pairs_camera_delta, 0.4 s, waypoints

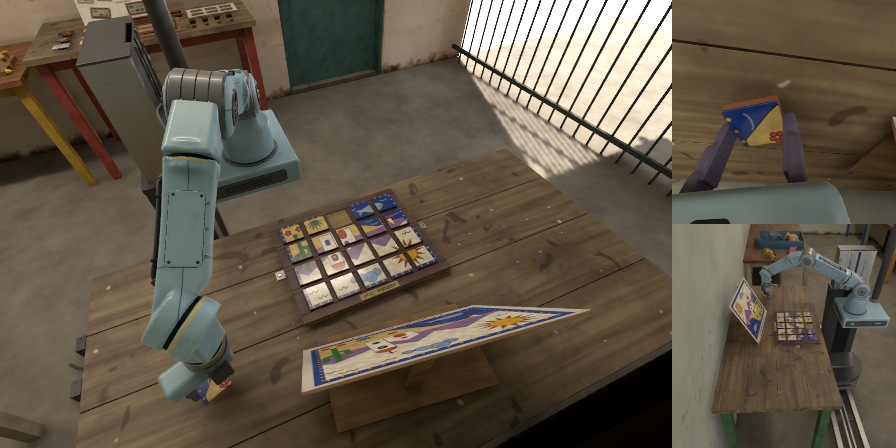R -197 259 593, 3 66 75, 75 -51 42, 51. Base. Camera 656, -4 -66 -75

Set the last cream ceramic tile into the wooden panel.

position x=+54 y=-83 z=+45 rotation rx=+1.3 ry=+18.4 rz=+20.8 grip=-5 | base forward=+1 left=+0 turn_left=+0.0
